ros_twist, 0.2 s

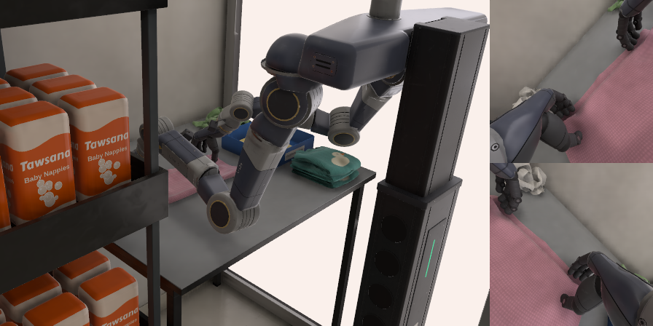R 579 -19 816, 1 0 -100, 98 20 1, 41, tips 15 20 124, 21 75 125, 4 76 125, -12 76 121, -28 78 110. L 575 208 815, 2 0 -100, -98 21 -2, 41, tips 15 -20 124, 21 -76 125, 4 -75 125, -13 -77 122, -28 -78 109. Base. Camera -556 1014 1560, 61 -66 -44, -71 -70 6

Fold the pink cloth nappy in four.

right_twist: {linear: {x: -0.011, y: -0.003, z: -0.001}, angular: {x: 0.00, y: 0.00, z: 0.00}}
right_gripper: {position: 0.051}
right_thumb: {thumb_x: 0.002, thumb_y: -0.019, thumb_z: 0.001}
right_index: {index_x: 0.000, index_y: 0.011, index_z: 0.000}
right_middle: {middle_x: 0.000, middle_y: 0.009, middle_z: 0.000}
right_ring: {ring_x: 0.000, ring_y: 0.009, ring_z: 0.000}
right_little: {little_x: 0.000, little_y: 0.013, little_z: 0.000}
left_twist: {linear: {x: -0.010, y: 0.002, z: -0.002}, angular: {x: 0.00, y: 0.00, z: 0.00}}
left_gripper: {position: 0.051}
left_thumb: {thumb_x: 0.003, thumb_y: 0.017, thumb_z: 0.001}
left_index: {index_x: 0.000, index_y: -0.009, index_z: 0.000}
left_middle: {middle_x: 0.002, middle_y: -0.018, middle_z: -0.001}
left_ring: {ring_x: 0.000, ring_y: -0.009, ring_z: 0.000}
left_little: {little_x: 0.002, little_y: -0.008, little_z: 0.000}
cmd_vel: {linear: {x: 0.000, y: 0.000}, angular: {z: 0.00}}
